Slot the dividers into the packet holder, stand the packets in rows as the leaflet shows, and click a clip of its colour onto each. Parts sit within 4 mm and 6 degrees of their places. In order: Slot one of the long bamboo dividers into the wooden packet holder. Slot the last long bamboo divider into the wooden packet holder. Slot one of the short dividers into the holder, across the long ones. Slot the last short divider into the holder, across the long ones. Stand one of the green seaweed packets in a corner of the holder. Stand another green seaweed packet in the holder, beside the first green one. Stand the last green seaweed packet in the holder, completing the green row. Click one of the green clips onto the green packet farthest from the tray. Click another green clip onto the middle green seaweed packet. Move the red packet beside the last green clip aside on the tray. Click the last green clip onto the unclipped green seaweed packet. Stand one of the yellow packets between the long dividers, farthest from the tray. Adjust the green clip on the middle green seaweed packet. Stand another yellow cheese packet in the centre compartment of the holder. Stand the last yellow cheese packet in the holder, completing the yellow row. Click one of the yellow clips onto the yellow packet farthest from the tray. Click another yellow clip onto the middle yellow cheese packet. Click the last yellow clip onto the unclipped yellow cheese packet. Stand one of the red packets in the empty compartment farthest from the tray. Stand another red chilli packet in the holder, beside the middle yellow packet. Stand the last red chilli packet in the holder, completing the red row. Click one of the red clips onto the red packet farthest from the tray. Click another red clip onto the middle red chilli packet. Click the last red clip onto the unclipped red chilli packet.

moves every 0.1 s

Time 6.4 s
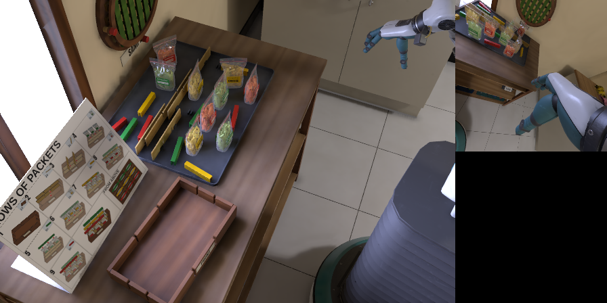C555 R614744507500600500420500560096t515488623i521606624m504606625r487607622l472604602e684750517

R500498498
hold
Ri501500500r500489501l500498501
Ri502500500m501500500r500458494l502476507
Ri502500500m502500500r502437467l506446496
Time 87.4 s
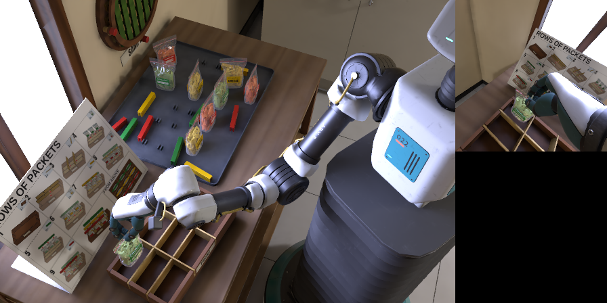C555 R440765376485595474403491523000t518545622i521559623m504554620r490540567l478539560e537760412

R501512499
R501517500
R502520500
R502518500
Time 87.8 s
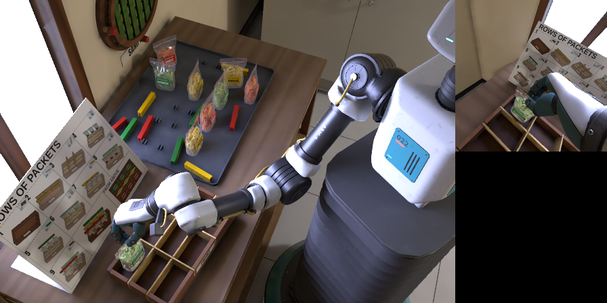C555 R440773376485595474403491523000t518545622i521559623m504554620r490540567l478539560e539762413

R502513500
R501506500
hold
R501499499
hold
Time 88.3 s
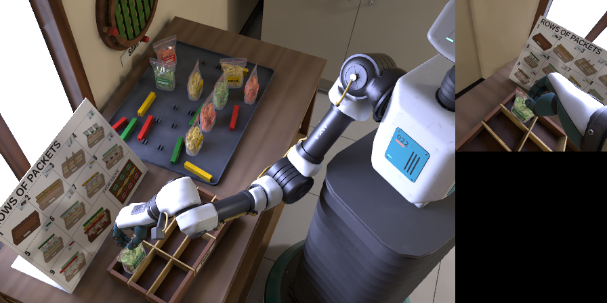C555 R440777376484595474403491523000t518545622i521559623m504554620r490540567l478539560e540762414

hold
Rt500509496i500496499m500496498
Rt500499500i500499500m500499500
Rt500498500i500502500m500502500
Rt500496500i500504500m500504500
Rt499485501i500511501m500512502
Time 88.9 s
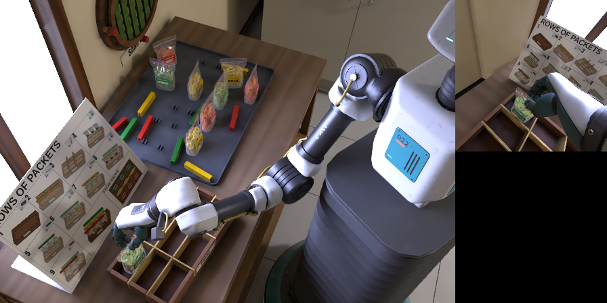C555 R440777376485595474403491523001t518542623i521562623m504556620r490540567l478539560e540762414

R502496500t498482501i501513501m501515504
R502486500t498486501i502509501m502510504
R501475501500499500500i502501501m502503503
R500468509499495500500i501496501m501500502
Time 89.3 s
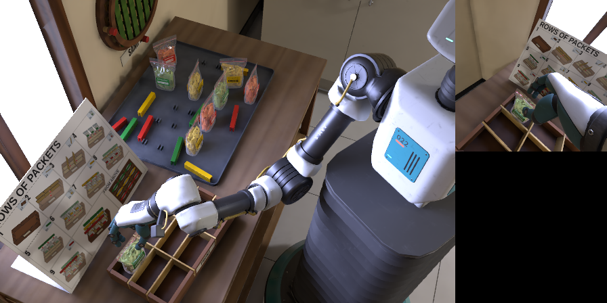C555 R440772376485595474403491523031t516525624i523573625m506570624r490540567l478539560e539762413

R500470520498491500500t499499501
R499480532496486500500
R498492538496483500500
R499498540496482500500
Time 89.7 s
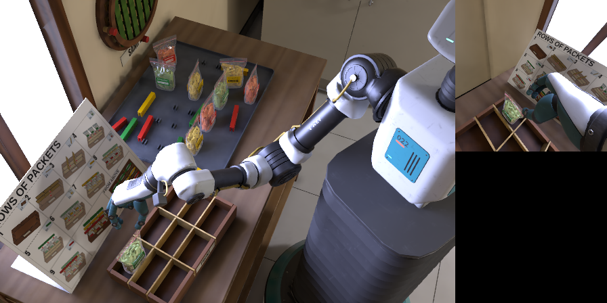C555 R440765387490594468401491506030t515524625i523569625m506569625r490540567l478539560e533762430

R500498536496484499500
R500498529496487499500
R500498522497489499500
R501498511
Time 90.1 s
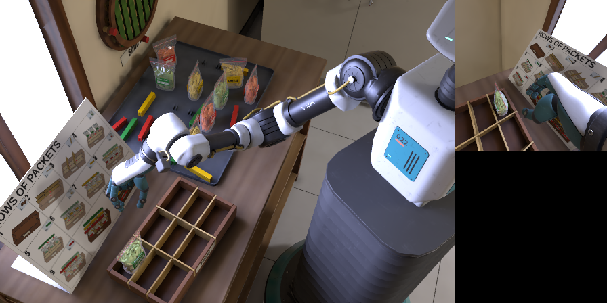C555 R439765399498593462401492487030t515524625i523569625m506569625r490540567l478539560e529757455

R501498504
hold
hold
B500500498
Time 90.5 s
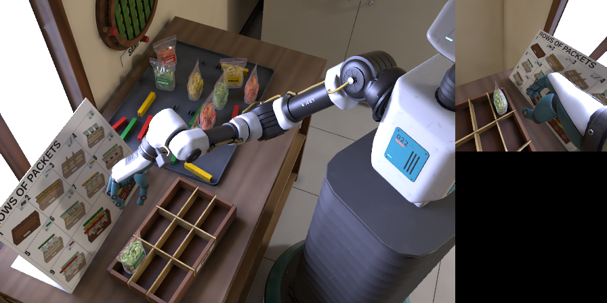C555 R439765400499592462401492485030t515524625i523569625m506569625r490540567l478539560e529756458

B501501490
B502503478
B503505465
B504506455
